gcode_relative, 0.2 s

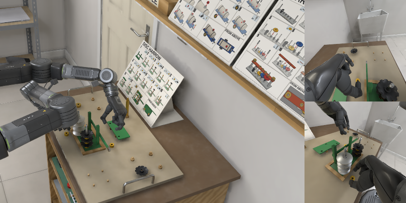R 425 66 70, 41 10 -91, 26 -97 1, 17, tips 15 24 125, 15 69 125, 7 44 74, -10 40 66, -21 39 60. L 581 -81 128, -38 -18 -91, -43 90 0, 34, tips 15 -13 111, 15 -81 111, 7 -44 74, -10 -41 66, -21 -39 60. Base. Camera 64 -1255 1157, 43 71 -56, 88 -46 9

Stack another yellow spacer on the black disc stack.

T1 G91 G1 X0.1 Y0.0 Z-6.5 A0.0 B0.0 C0.0 S16.8
T2 G91 G1 X0.0 Y0.0 Z0.0 A0.0 B0.0 C0.0 S34.2
